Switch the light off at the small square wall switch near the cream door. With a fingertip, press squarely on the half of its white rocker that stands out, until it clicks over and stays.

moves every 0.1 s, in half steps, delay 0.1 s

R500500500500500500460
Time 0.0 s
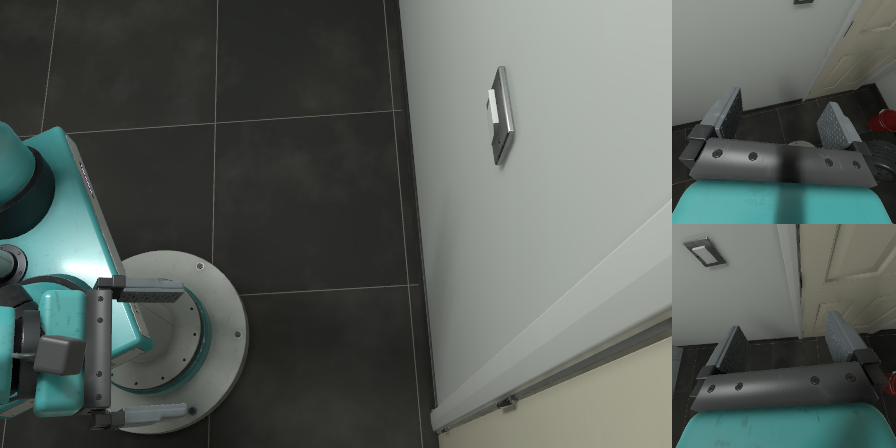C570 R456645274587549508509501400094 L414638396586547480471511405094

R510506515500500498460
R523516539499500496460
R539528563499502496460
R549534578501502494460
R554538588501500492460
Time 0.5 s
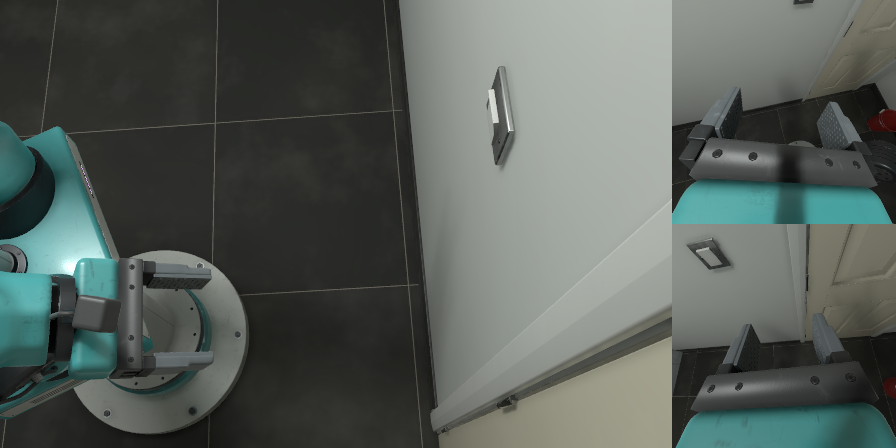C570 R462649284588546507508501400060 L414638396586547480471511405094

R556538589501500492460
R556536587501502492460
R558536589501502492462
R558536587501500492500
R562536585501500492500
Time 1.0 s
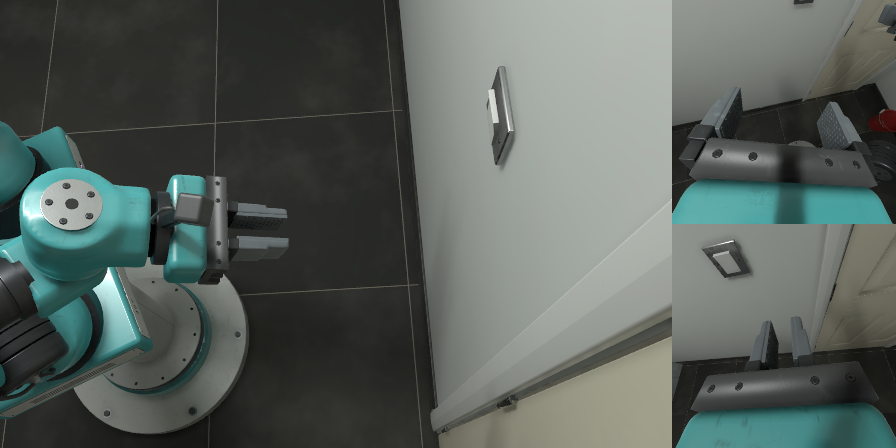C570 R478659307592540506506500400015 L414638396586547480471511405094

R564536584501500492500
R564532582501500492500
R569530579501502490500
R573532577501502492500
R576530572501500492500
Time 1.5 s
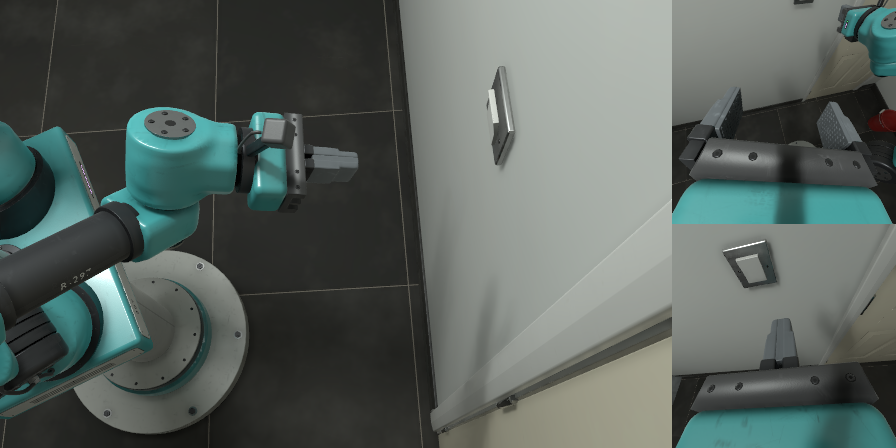C570 R497668329594532505505500400000 L414638396586547480471511405094

R581526566501500492500
R586522555501502492500
R584514541501502492500
R572508529
R558504514499500496500
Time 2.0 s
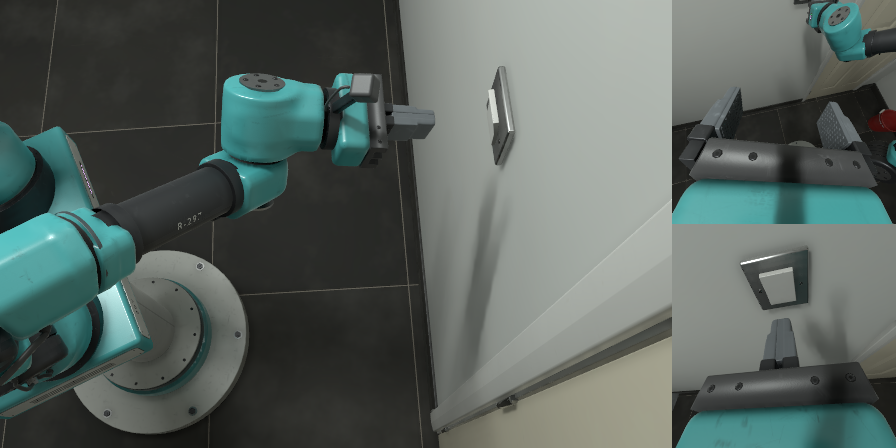C570 R520674344596526504504500400000 L414638396586547480471511405094

R537502505499500496500
hold
R500498500
hold
hold
R506498499
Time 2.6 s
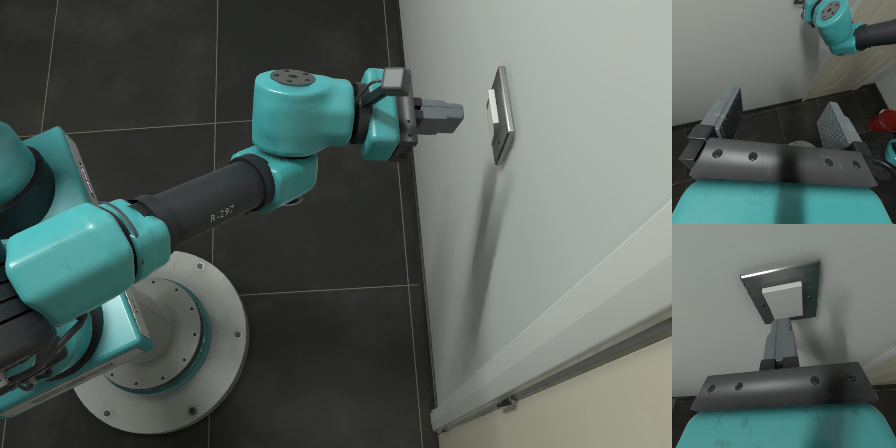C570 R526674345597524504504500400000 L414638396586547480471511405094

R516494498
R522492497
R524492497
R522496497
R518498500
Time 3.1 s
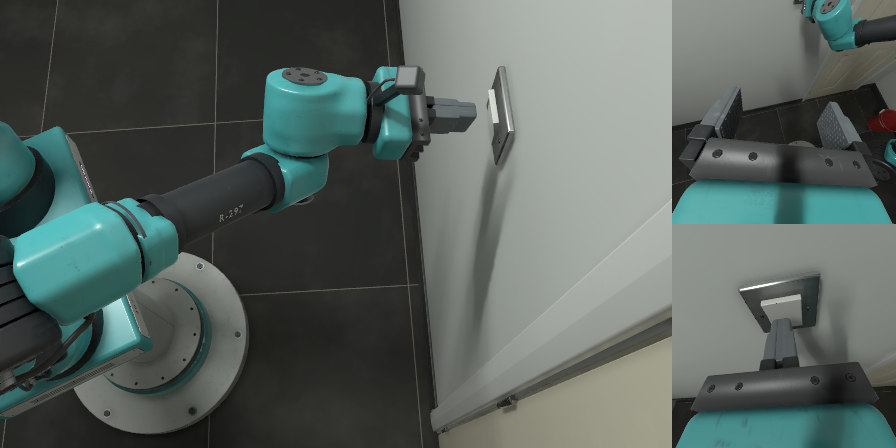C570 R530673345597524504504500400000 L414638396586547480471511405094

R514500502
R514500500
R512498500
R510500501
R506502501
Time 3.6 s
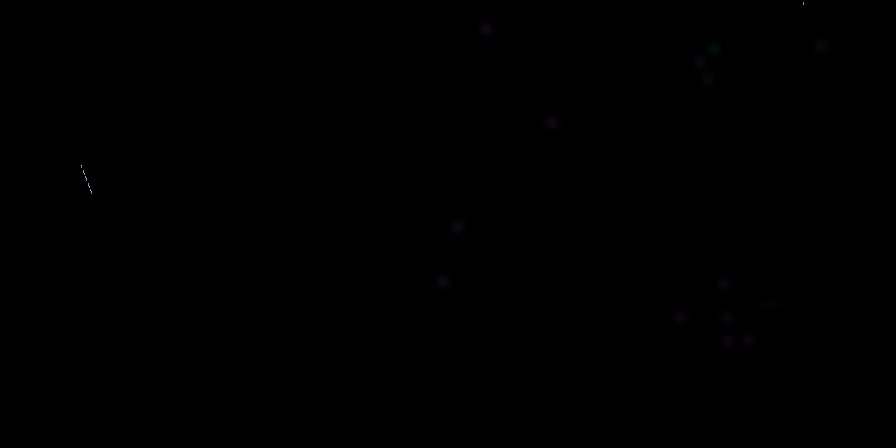C570 R534673344597524504504500400000 L414638396586547480471511405094

hold
hold
R486502498500500502540
R463502497499500506540
R439502496498500516540
R425504496499500524540
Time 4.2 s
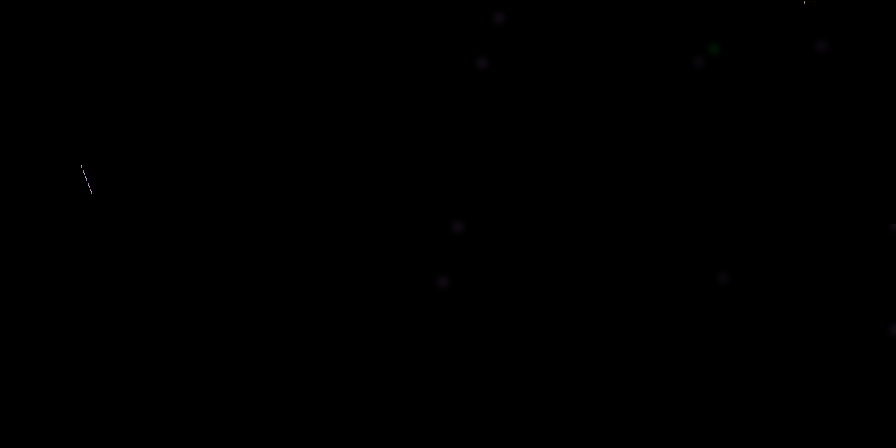C570 R531673344597526503504500400013 L414638396586547480471511405094

R417504495498500531540
R415506495497500537540
R421506497497502537540
R427506496497502537540
R435506497499500534536
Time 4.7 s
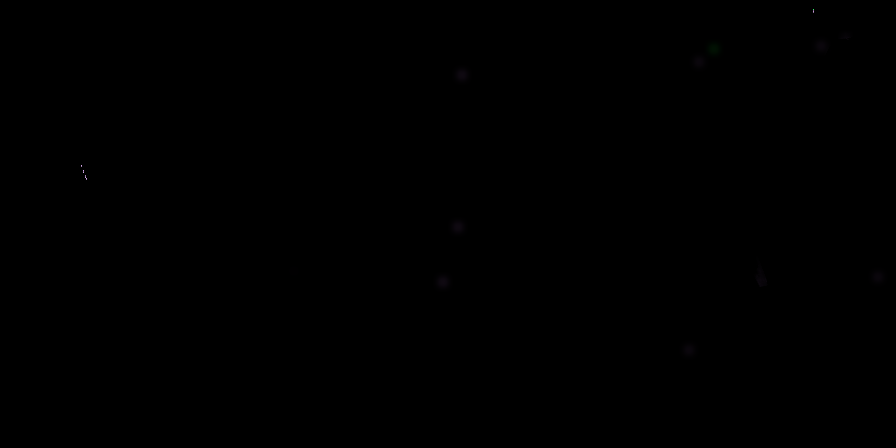C570 R510674344585552503503500400058 L414638396586547480471511405094

R445504497498500533500
R461504497498502527500
R474502499498502518500
R486502500499500510500
hold
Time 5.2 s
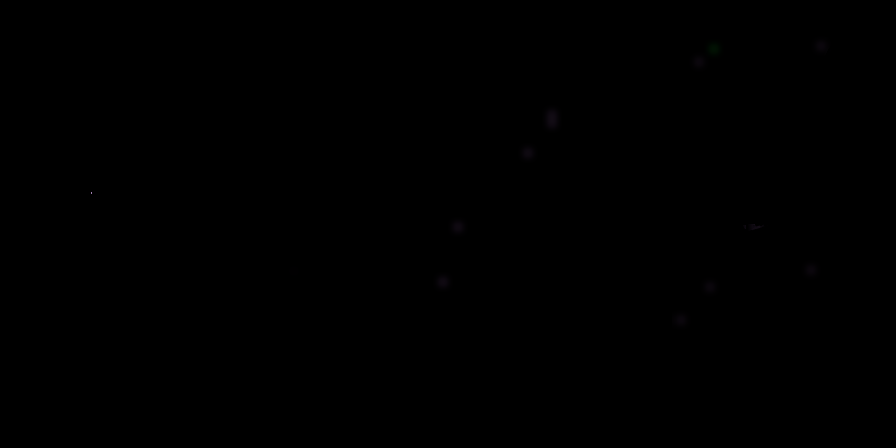C570 R496675343569572502503500400094 L414638396586547480471511405094

hold
hold
hold
hold
hold
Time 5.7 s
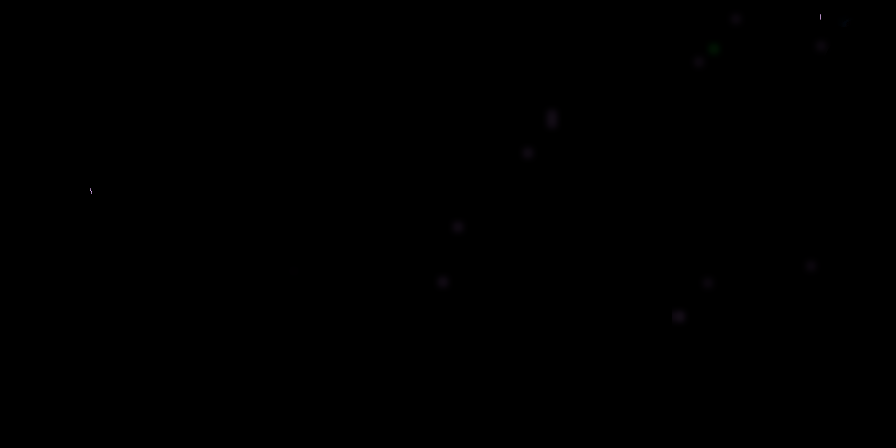C570 R496675343568573502504500400094 L414638396586547480471511405094

hold
hold
hold
hold
hold
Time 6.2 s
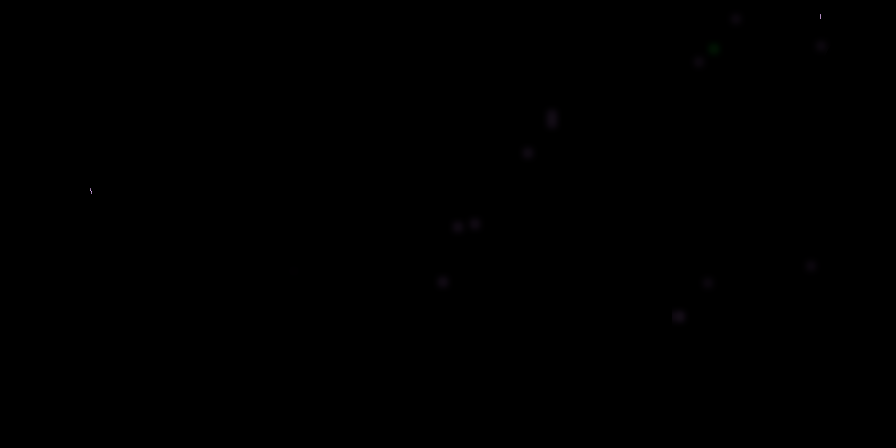C570 R496675343568573502504500400094 L414638396586547480471511405094

done
